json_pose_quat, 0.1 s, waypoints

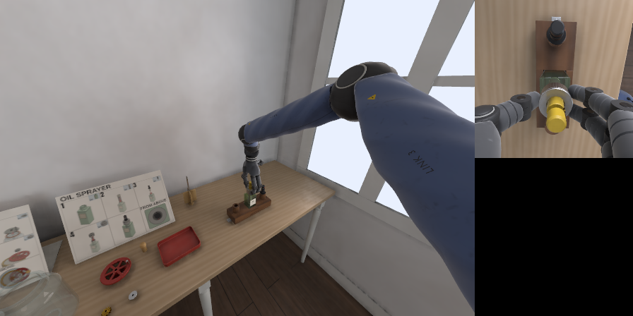R 865 187 162, 0 -1 -100, -64 -77 1, 36, tips 0 -29 176, 15 29 178, -15 29 178. Base. Camera 146 28 715, 85 28 -44, 31 -95 0
{"arm": {"position": [0.865, 0.187, 0.162], "rotation": [0.003, 0.940, -0.342, 0.000], "gripper": 0.036, "thumb": [0.000, -0.029, 0.176], "index": [0.015, 0.029, 0.178], "middle": [-0.015, 0.029, 0.178]}, "base": [0.000, 0.000, 0.000]}

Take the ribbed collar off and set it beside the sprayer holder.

{"arm": {"position": [0.864, 0.186, 0.162], "rotation": [0.003, 1.000, 0.008, 0.001], "gripper": 0.022, "thumb": [0.000, -0.019, 0.173], "index": [0.015, 0.020, 0.175], "middle": [-0.015, 0.020, 0.175]}, "base": [0.001, 0.000, 0.000]}
